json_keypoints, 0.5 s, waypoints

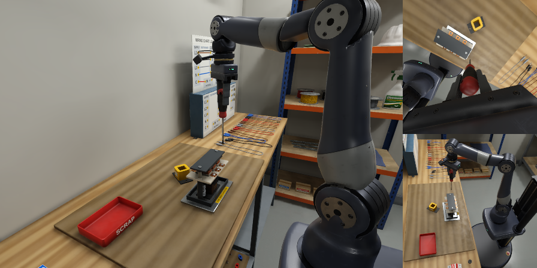R 429 -209 336, -1 -1 -100, 70 -71 0, 33. Base. Camera 194 477 489, 39 -85 -36, -91 -42 -1
{"arm": {"points": [430.6, -208.3, 456.2, 410.7, -190.4, 336.3, 447.8, -227.8, 336.1]}, "base": [0.0, 0.0, 0.000]}

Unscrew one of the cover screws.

{"arm": {"points": [440.6, -184.8, 474.1, 437.5, -174.7, 354.1, 443.5, -193.8, 354.0]}}
